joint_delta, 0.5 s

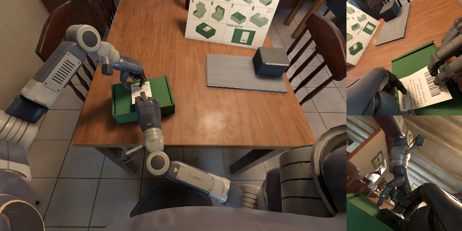R joints -66 -3 6 98 -94 -56 88, 444 48 856, 86 6 -50, 50 4 86, 4, tips 15 36 124, 23 56 125, 5 55 125, -10 43 56, -22 42 51. L joints 29 66 -67 75 79 -80 -33, 529 73 847, -8 9 -99, -30 95 11, 20, tips 15 -22 125, 16 -69 125, 6 -44 74, -10 -40 66, -21 -39 60. Torso joints 494. Base. Head -9 60. Camera 96 -10 1338, 49 -8 -87, -16 -99 0

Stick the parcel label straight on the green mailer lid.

R500500499507505501492525t499485499i500510500m501511500r500497508l501497507 L497497491495492499500508t500500500i498485502m500500500l501500500 B500500500
